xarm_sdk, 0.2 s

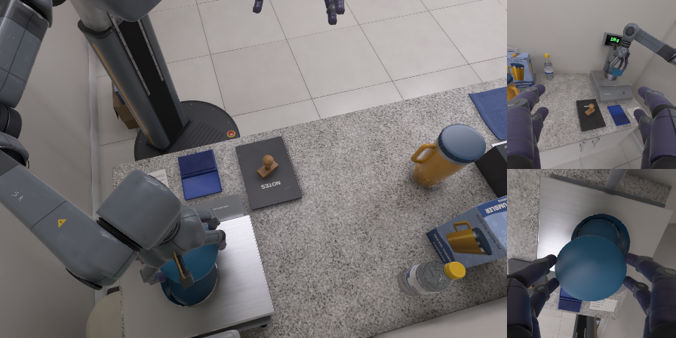R 609 -537 202, 0 0 -100, -51 -86 0, 112, tips 23 -67 177, 22 64 176, -22 65 176, -22 -68 175. L 562 11 380, 39 -84 -38, -87 -47 16, 151, tips 22 88 176, 22 -88 176, -22 -88 176, -22 88 176. Camera 806 -576 843, -24 37 -90, 86 51 -2
right.set_servo_cartesian([608.9, -537.3, 201.8, 179.9, 0.2, -30.8])
right.set_gripper_position(628)
right.move_thumb(22.6, -66.9, 176.7)
right.move_index(22.1, 64.1, 176.2)
right.move_middle(-22.1, 65.3, 175.9)
right.move_ring(-22.1, -67.9, 175.4)
left.set_servo_cartesian([561.7, 11.2, 379.6, 156.4, -65.8, -39.8])
left.set_gripper_position(850)
left.move_thumb(22.1, 87.6, 175.9)
left.move_index(22.1, -87.7, 175.8)
left.move_middle(-22.1, -87.7, 175.8)
left.move_ring(-22.1, 87.7, 175.8)

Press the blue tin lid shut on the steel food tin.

right.set_servo_cartesian([609.0, -537.1, 201.7, 179.9, 0.1, -30.7])
right.set_gripper_position(545)
right.move_thumb(22.3, -58.0, 177.3)
right.move_index(23.1, 46.1, 176.2)
right.move_middle(-21.1, 46.3, 176.9)
right.move_ring(-21.1, -43.9, 176.4)
left.set_servo_cartesian([561.8, 11.5, 379.5, 156.4, -65.8, -39.8])
